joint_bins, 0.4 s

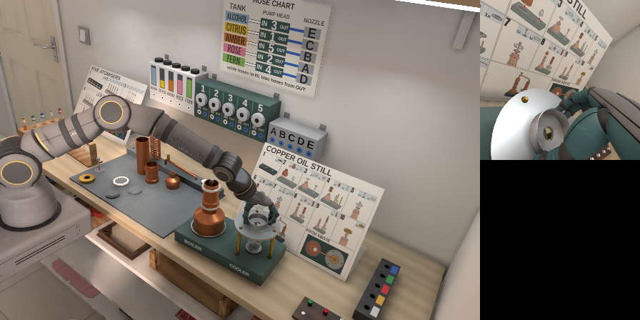R joints 30 58 -36 66 55 32 -35, 472 -465 918, -1 -1 -100, 69 -72 0, 58, tips 12 2 104, 20 72 105, 5 72 105. Torso joints 572. Base. Camera -276 -867 1590, 73 48 -49, 59 -81 9

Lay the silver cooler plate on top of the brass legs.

128 128 128 128 128 128 128 227 128 126 128 128 134 128 128 138 127 128 128 128 128
